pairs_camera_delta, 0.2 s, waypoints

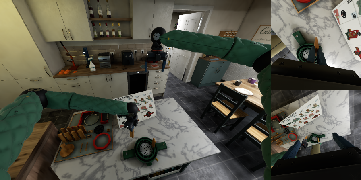R 134 -142 656, 0 83 56, 99 -6 8, 110. L -28 295 702, -1 83 56, 45 -50 74, 9. Base. Camera 824, 0 -83 -56

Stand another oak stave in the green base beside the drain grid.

R: position x=+0 y=+0 z=+0 rotation rx=+0.1 ry=+0.0 rz=+0.0 | L: position x=+59 y=+5 z=-12 rotation rx=-0.1 ry=+4.5 rz=+3.1 grip=-9 | base forward=+0 left=+0 turn_left=+0.0
